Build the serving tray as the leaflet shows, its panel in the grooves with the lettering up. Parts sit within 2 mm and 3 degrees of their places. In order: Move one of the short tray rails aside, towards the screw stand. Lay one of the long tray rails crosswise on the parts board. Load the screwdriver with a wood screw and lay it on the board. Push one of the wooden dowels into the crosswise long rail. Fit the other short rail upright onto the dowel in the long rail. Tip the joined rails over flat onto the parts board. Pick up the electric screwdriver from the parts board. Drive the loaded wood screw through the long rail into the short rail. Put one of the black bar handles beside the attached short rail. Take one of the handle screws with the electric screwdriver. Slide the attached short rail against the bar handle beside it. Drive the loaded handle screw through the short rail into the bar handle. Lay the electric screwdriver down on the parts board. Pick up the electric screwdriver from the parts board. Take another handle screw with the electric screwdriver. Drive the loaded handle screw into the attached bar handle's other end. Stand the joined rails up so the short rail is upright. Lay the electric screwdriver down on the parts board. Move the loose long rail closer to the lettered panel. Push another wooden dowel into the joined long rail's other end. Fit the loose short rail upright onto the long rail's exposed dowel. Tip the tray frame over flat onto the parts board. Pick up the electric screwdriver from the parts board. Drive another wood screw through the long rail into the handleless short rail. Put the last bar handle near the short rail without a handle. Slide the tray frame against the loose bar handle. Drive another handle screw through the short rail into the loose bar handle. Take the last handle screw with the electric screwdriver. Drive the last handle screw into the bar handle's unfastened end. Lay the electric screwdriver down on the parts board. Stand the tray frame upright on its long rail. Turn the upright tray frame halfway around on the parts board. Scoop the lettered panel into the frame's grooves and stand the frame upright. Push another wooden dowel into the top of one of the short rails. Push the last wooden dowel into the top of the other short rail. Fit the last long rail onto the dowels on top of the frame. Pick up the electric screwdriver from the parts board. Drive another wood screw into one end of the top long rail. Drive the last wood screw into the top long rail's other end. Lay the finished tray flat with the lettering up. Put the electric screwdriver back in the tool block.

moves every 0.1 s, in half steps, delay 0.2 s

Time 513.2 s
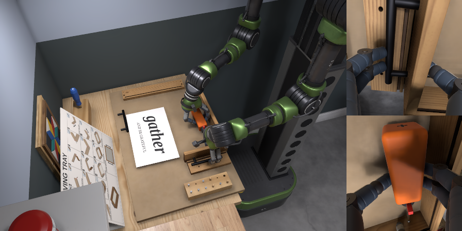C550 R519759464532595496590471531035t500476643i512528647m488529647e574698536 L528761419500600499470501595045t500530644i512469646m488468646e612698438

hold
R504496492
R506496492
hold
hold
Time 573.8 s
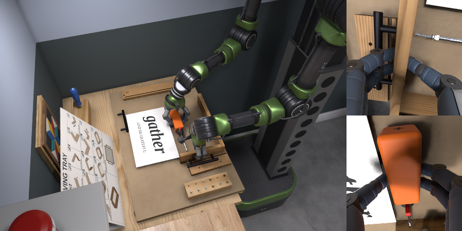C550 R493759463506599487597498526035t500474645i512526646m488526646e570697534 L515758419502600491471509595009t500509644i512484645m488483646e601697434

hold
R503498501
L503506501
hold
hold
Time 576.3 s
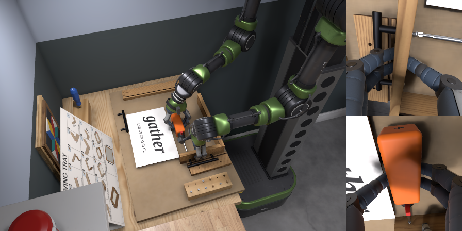C550 R495759457506599487597498526035t500474645i512526646m488526646e568696531 L515758419502600491471509595009t500509643i512484645m488483646e601697434

hold
hold
hold
R501496496
R502496493
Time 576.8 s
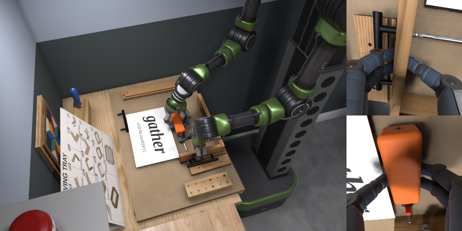C550 R495759458506599487597498526035t500474645i512526646m488526646e569696531 L515758419502600492471509595009t500509643i512484645m488483646e601697434

R501496491 Lt500472483m500531484
hold
R504496492
R504496492
hold
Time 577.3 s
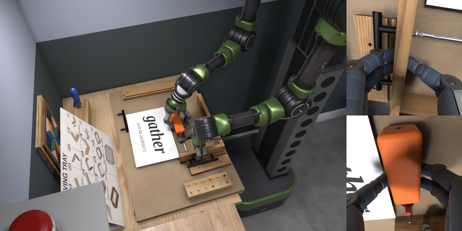C550 R494759457506599487597498526035t500474645i512526646m488526646e568696531 L515758419502600491471509595009t500509643i512484645m488483646e601697434

hold
R503498490
hold
hold
R504496492
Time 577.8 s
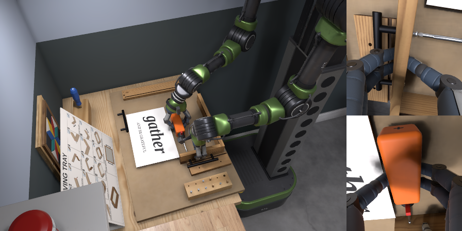C550 R495759457506599487597498526035t500474645i512526646m488526646e568696531 L515758419502600491471509595009t500509643i512484645m488483646e601697434

hold
hold
hold
hold
hold
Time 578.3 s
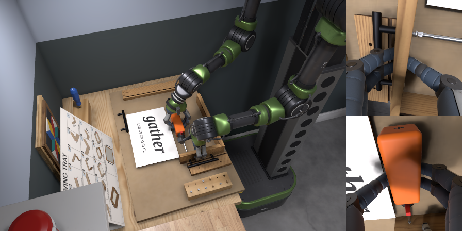C550 R495759457506599487597498526035t500474645i512526646m488526646e568696531 L515758419502600491471509595009t500509643i512483645m488483646e601697434

R503496490
hold
hold
hold
hold
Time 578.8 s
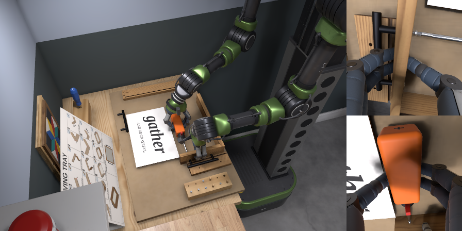C550 R495759457506599487597498526035t500474645i512526646m488526646e568696530 L515758419502600491471509595009t500509643i512483645m488483646e601697434

Lt500472484i500531484
R504496492
hold
hold
hold
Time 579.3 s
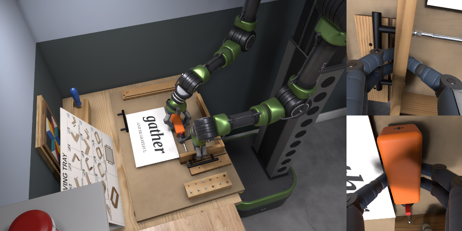C550 R495759456506599487597498526035t500474645i512526646m488526646e568696530 L515758419502600491471509595009t500509643i512483645m488483646e601697434

R503498490
hold
hold
R504496492
hold
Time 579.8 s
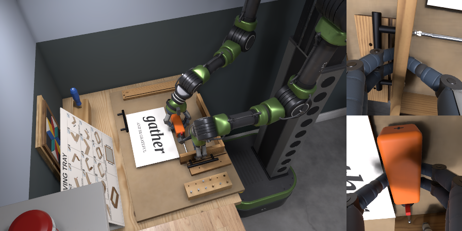C550 R495759456506599487597498526035t500474645i512526646m488526646e568696530 L515758419502600491471509595009t500509643i512483645m488483646e601697434

hold
hold
R503496490
hold
R504496492
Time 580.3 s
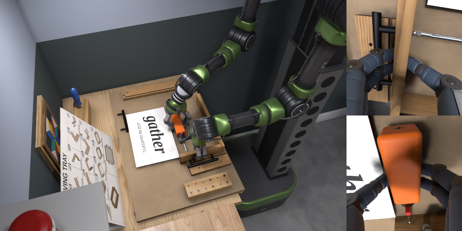C550 R495759456506599487597498526035t500474645i512526646m488526646e568696530 L515758419502600491471509595009t500509643i512483645m488483646e601697434

hold
R504496492
hold
Lt500473485m500531483
R503496490
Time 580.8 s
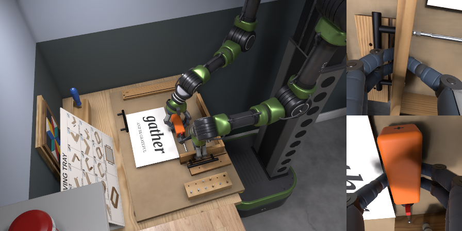C550 R495759456506599487597498526035t500474645i512526646m488526646e568696530 L515758419502600491471509595009t500509643i512483645m488483646e601697434

hold
hold
hold
hold
hold
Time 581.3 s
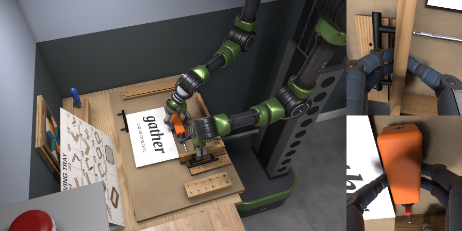C550 R495759456506599487597498526035t500474645i512526646m488526646e568696530 L515758419502600491471509595009t500509643i512483645m488483646e601697434

hold
hold
hold
hold
hold
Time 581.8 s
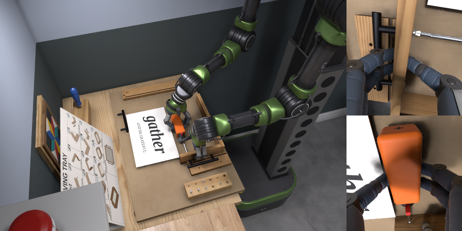C550 R495759456506599487597498526035t500474645i512526646m488526646e568696530 L515758419502600491471509595009t500509643i512483645m488483646e601697434

hold
hold
hold
R504498492
hold
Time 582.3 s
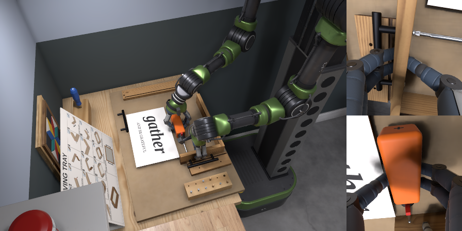C550 R495759456506599487597498526035t500474645i512526646m488526646e568696530 L515758419502600491471509595009t500509643i512483645m488483646e601697434

hold
R503496490
hold
hold
R504496492
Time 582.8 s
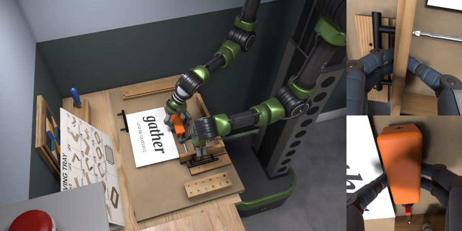C550 R495759456506599487597498526035t500474645i512526646m488526646e568696530 L515758419502600491471509595009t500509643i512483645m488483646e601697434

hold
hold
hold
hold
R503496490
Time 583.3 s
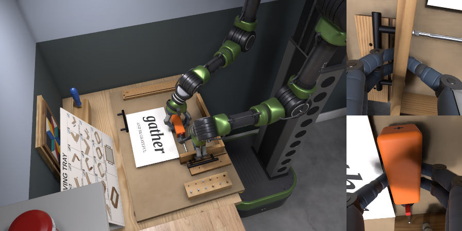C550 R495759456506599487597498526035t500474645i512526646m488526646e568696530 L515758419502600491471509595009t500509643i512483645m488483646e601697434

Lt500474486i500531483
hold
R503496490
hold
hold
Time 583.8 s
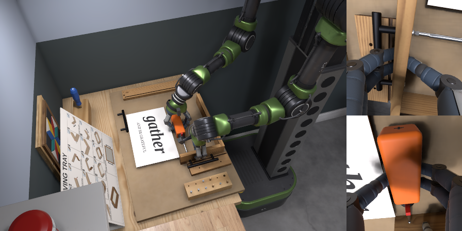C550 R495759456506599487597498526035t500474645i512526646m488526646e568696530 L515758419502600491471509595009t500509644i512483645m488483646e601697434

R503496490
hold
hold
R503496490
hold
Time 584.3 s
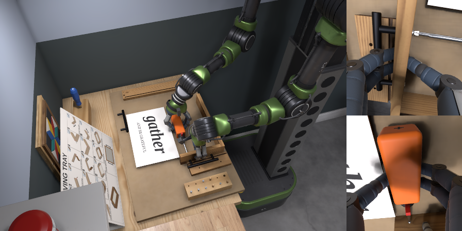C550 R495759455506599487597498526035t500474645i512526646m488526646e568696530 L515758419502600491471509595009t500509644i512483645m488483646e601697434

hold
R503496490
hold
hold
hold
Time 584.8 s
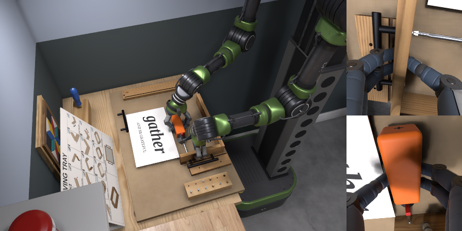C550 R495759455506599487597498526035t500474645i512526646m488526646e568696530 L515758419502600491471509595009t500509644i512483645m488483646e601697434

R505496490
hold
R503496490
hold
hold
